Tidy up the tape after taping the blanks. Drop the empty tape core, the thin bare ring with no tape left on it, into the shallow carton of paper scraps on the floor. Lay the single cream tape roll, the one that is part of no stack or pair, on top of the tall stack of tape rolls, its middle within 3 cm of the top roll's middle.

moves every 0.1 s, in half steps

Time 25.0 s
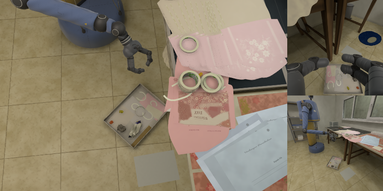C570 R508821411555564447431500428030t500473659i515525660m485525660e348768484

R509390520500498500500e493492486
R511390521500496500500e499496488
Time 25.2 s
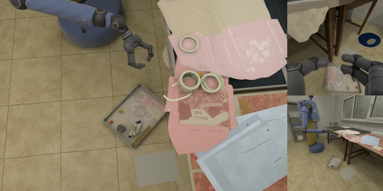C570 R509810413555564447431500427030t500473659i515525660m485525660e347767482

R515392523500494502500e511498489
R524394527502494504500e528504494
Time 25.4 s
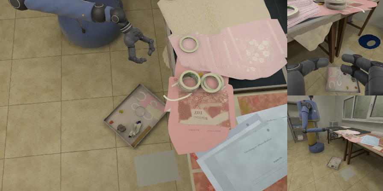C570 R510801415556565448432500426030t500473659i515525660m485525660e348767481

R536400534504494506500e552512505
R546408539506494508500e579524524
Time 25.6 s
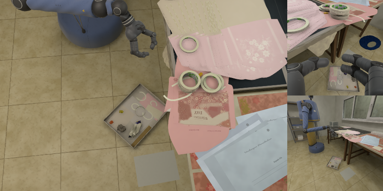C570 R514788419556567451434499424030t500473659i515525660m485525660e353768481

R552426541509492510500e598528535
R558440541509490510500e615530550
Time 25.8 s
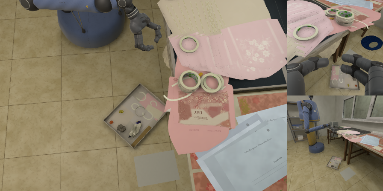C570 R519780424555570454437499423030t500473659i515525660m485525660e362770483

R560454541509490510500e630532571
R565466544509492512500e645530590
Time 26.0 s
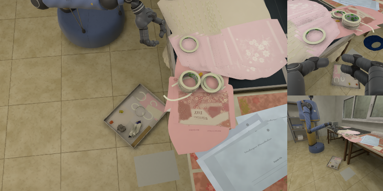C570 R525775428554573458440499420030t500473659i515525660m485525660e375773489

R567474544509492514500e649520590
R575482548511490515500e651504584
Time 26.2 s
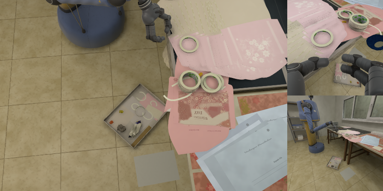C570 R530773431553576461441499419030t500473659i515525660m485525660e390776499

R579486548511490515500e644490568
R573492546511490513500
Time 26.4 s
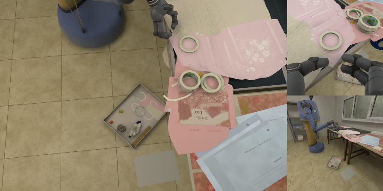C570 R541772437549581468446500416030t500473659i515525660m485525660e406775507

R558498537507492512500
R535498524504496508500
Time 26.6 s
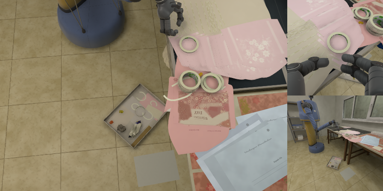C570 R547772442547584472448500414030t500473659i515525660m485525660e415773511

hold
hold
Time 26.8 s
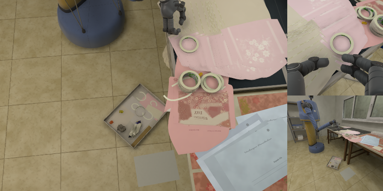C570 R549772442545585473449500414030t500473659i515525660m485525660e418772511

hold
hold
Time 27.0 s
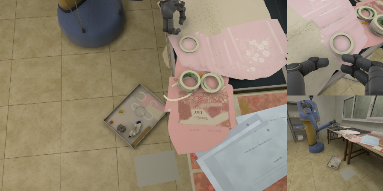C570 R549772442546585473449500414030t500473659i515525660m485525660e418773511

R502498502
R504498500500500502500
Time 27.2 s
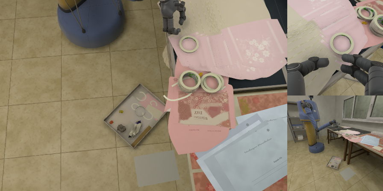C570 R549772442546585473449500414030t500473659i515525660m485525660e418772511

R512502497504500508500
R524506493509500516500
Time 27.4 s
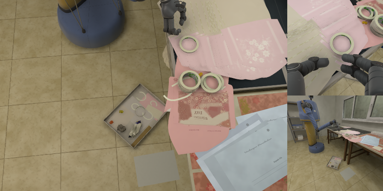C570 R550772442543586474449500414030t500473659i515525660m485525660e421772512

R535508488513500523500
R543512486518500527500
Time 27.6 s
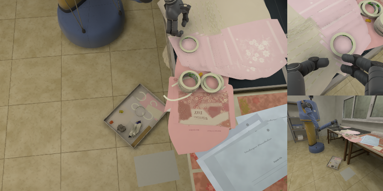C570 R554774440536591478449500414030t500473659i515525660m485525660e431768513

R545512485518500529500
R545512483518500529500
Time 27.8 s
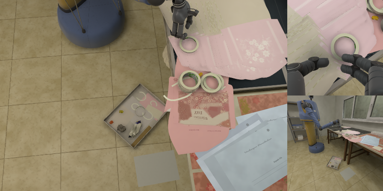C570 R558776439527595485449501414030t500473659i515525660m485525660e442762511

R545512483518500529500
R543518486516500527500
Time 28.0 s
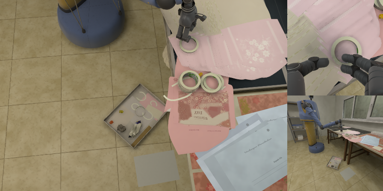C570 R563778437516598492449502414030t500473659i515525660m485525660e452755507

R533526488511500523500
R522534493507500516500
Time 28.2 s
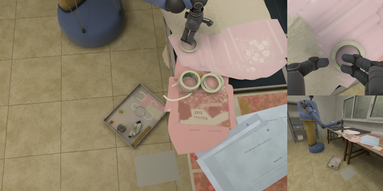C570 R567781435507600497449501414030t500473659i515525660m485525660e458749502

R510532497
R502522502500500500500
